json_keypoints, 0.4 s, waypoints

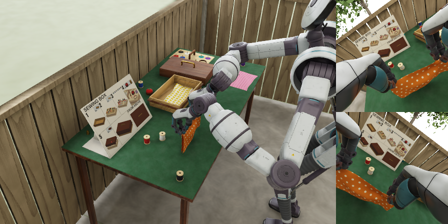R 612 281 139, 1 2 -100, 100 -1 1, 0, tips 21 42 153, 31 60 154, 6 57 153. L 608 468 150, 1 -3 -100, -100 0 -1, 0, tips 20 -51 153, 31 -62 154, 6 -61 154. Base. Camera 118 1625 1158, 36 -73 -58, -89 -45 1
{"right": {"points": [611.1, 278.8, 259.2, 602.1, 281.0, 139.1, 622.1, 280.9, 139.3], "thumb": [21.1, 42.3, 152.7], "index": [31.5, 59.9, 154.1], "middle": [5.6, 57.1, 153.2]}, "left": {"points": [607.0, 471.6, 269.5, 597.7, 467.9, 149.5, 617.7, 467.8, 149.6], "thumb": [20.3, -51.4, 153.2], "index": [30.5, -61.5, 154.5], "middle": [5.7, -61.4, 154.1]}, "base": [0.0, 0.0, 0.000]}

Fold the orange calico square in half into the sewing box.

{"right": {"points": [610.7, 280.3, 259.2, 602.1, 281.1, 139.1, 622.1, 280.8, 139.3], "thumb": [23.1, 61.3, 146.4], "index": [29.1, 46.9, 148.4], "middle": [6.2, 53.3, 151.1]}, "left": {"thumb": [24.1, -73.4, 144.5], "index": [28.9, -47.3, 148.4], "middle": [6.0, -56.3, 151.1]}, "base": [0.0, -0.1, 0.000]}
